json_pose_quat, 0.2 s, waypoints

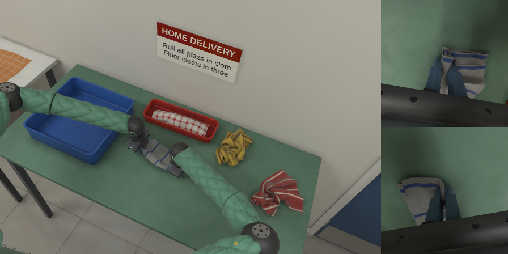R 800 -173 869, 13 -1 -99, -99 5 -13, 6. L 817 62 869, 14 -1 -99, 99 -5 14, 12. Camera 115 -472 2140, 58 24 -78, 47 -88 8
{"right": {"position": [0.800, -0.173, 0.869], "rotation": [0.045, -0.686, 0.724, -0.051], "gripper": 0.006}, "left": {"position": [0.817, 0.062, 0.869], "rotation": [0.050, 0.723, 0.687, 0.046], "gripper": 0.012}}

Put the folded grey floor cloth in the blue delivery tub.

{"right": {"position": [0.807, -0.173, 0.909], "rotation": [0.039, -0.686, 0.725, -0.046], "gripper": 0.004}, "left": {"position": [0.823, 0.062, 0.909], "rotation": [0.052, 0.724, 0.686, 0.048], "gripper": 0.008}}
